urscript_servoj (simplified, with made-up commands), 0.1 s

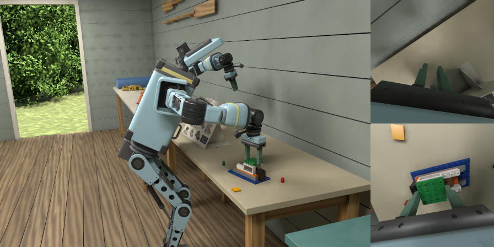R joints 105 82 -90 112 -96 79 0, 418 -449 89, 1 0 -100, -51 86 0, 63. L joints 144 62 -93 118 -84 92 27, 475 291 326, 31 0 -95, -47 -87 -15, 24. Torso joints 400. Base. Camera 72 -1866 615, 3 97 -23, 100 -4 -4
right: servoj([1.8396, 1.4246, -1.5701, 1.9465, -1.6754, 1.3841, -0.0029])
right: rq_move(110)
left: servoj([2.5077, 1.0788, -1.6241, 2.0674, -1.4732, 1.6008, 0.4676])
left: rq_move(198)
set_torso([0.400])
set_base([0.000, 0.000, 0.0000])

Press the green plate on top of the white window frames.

right: servoj([1.8273, 1.4228, -1.5757, 1.9437, -1.6835, 1.3687, -0.0020])
right: rq_move(132)
left: servoj([2.5074, 1.0776, -1.6243, 2.0664, -1.4733, 1.6008, 0.4678])
set_base([0.000, 0.000, -0.0001])
